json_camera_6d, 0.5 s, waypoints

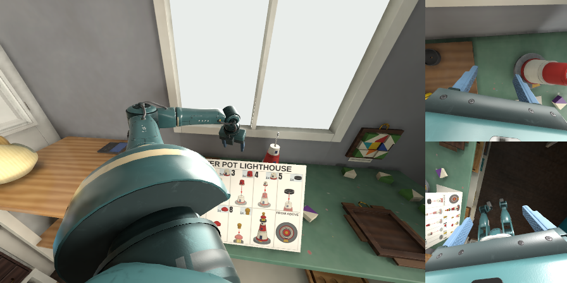R 383 136 48, 0 85 52, 42 47 -78, 110. L 105 26 707, 18 59 79, 91 21 -36, 78. Base. Head 65 31. Camera 583, 0 -85 -52
{"right": {"position": [0.383, 0.136, 0.048], "rotation": [0.909, -0.216, 0.357, 0.417, 0.473, -0.776], "gripper": 0.110}, "left": {"position": [0.105, 0.026, 0.707], "rotation": [0.383, -0.777, 0.499, 0.907, 0.214, -0.363], "gripper": 0.078}, "base": [0.000, 0.000, 0.000], "head": [1.141, 0.546]}

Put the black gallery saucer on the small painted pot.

{"right": {"position": [0.384, 0.136, 0.048], "rotation": [0.909, -0.217, 0.357, 0.417, 0.472, -0.776], "gripper": 0.110}, "left": {"position": [-0.045, 0.055, 0.806], "rotation": [-0.091, -0.793, 0.603, 0.995, -0.048, 0.087], "gripper": 0.081}, "base": [0.000, 0.000, 0.000], "head": [1.140, 0.546]}
